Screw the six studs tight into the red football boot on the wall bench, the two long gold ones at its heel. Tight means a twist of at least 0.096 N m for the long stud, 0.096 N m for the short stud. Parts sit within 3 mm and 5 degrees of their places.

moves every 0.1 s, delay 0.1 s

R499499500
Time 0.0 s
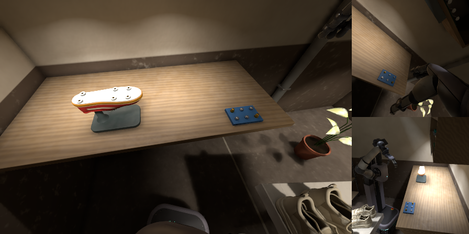C551 R567523307500600500520500598080t513490603i518589604m503590605r489590602e591531238 E511551

Rm500499500
Ri498500500m500484499r500491501
Ri496500500m500463488r500464495
Ri496500500m501452468r502446473
Ri497500500m502463463r502455456
Rm502482471r502478459
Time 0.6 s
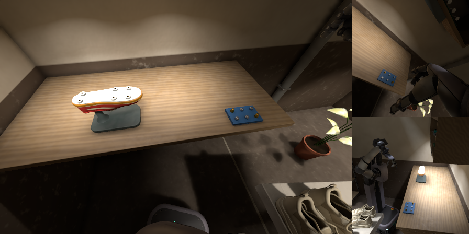C551 R567523307500600500520500598063t513490603i514589604m504541579r491538580e591531238 E511551

Rm501495487r501496477
Rm500498494
Rm500500496r500500497
B501504503
B504515511
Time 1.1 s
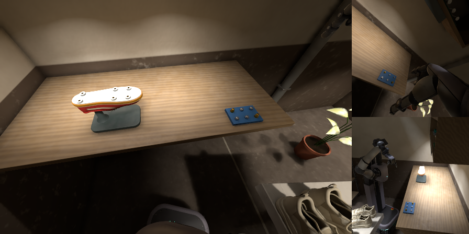C551 R567523307500600500520500598060t513489603i513589604m505536563r491534556e590531238 E511551

R497500501 B507530521
B510544531
B511554538
B513560542
B513561543
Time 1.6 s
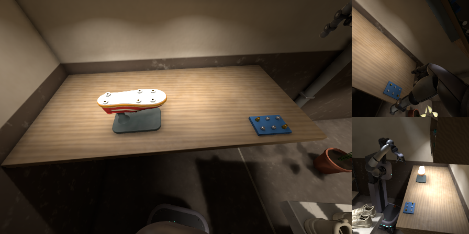C551 R567523307500600500520500598061t513489603i513589604m505537563r491534555e591531238 E511551

B512557541
B510549536
B508538528
B506524517
hold
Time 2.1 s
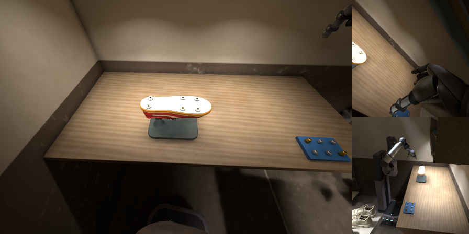C551 R567523307500600500520500598061t513489603i513589604m505537563r491534555e592531237 E511551

hold
hold
hold
hold
hold
